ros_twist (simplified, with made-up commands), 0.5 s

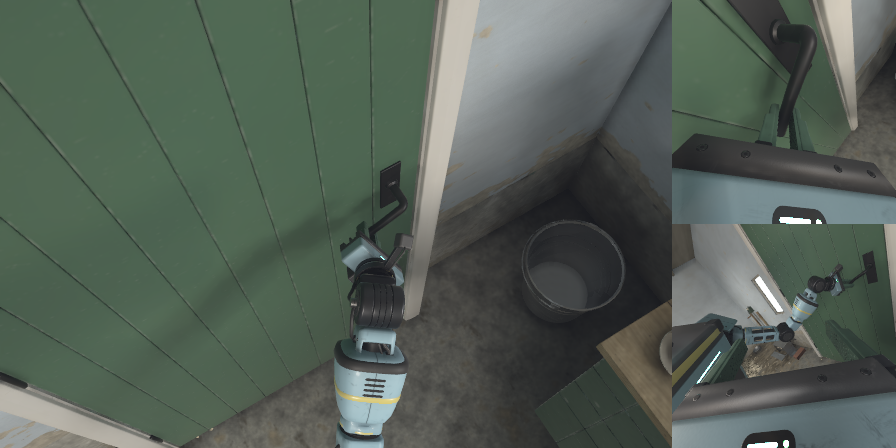R 437 -80 1191, -7 99 -7, 94 4 -34, 110. L 715 476 979, 78 30 -55, -19 -72 -67, 16. Camera 237 339 2143, 38 15 -91, 26 -96 -5

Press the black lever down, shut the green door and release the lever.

right_twist: {linear: {x: 0.000, y: 0.000, z: 0.000}, angular: {x: 0.00, y: 0.00, z: 0.00}}
right_gripper: {position: 0.110}
left_twist: {linear: {x: -0.013, y: 0.012, z: 0.052}, angular: {x: 0.48, y: 0.25, z: -0.09}}
left_gripper: {position: 0.000}
